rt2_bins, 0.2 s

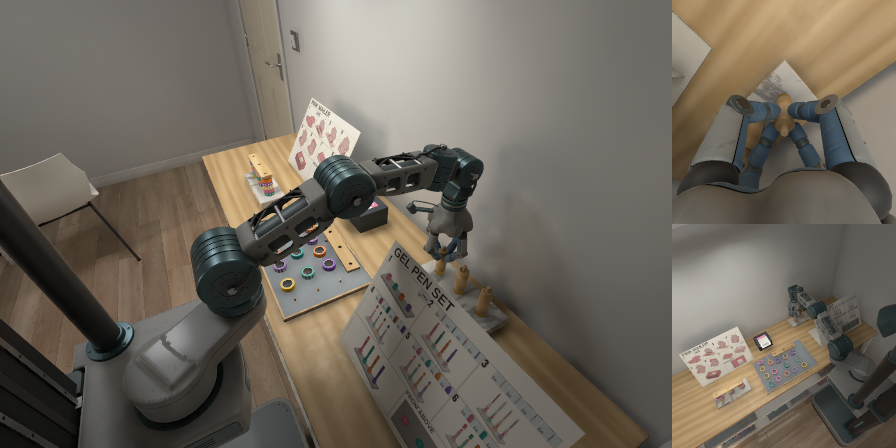R 737 65 107, 0 0 -100, 100 4 0, 21, tips 0 -19 156, 20 0 156, 0 21 156, -20 0 156. Base. Camera 217 -404 757, 31 71 -64, 89 -45 -5

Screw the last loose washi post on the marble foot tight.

0 128 128 128 128 127 36 246 128 128 128 128 128 128 128 128 128 128 128 128 128 128 128
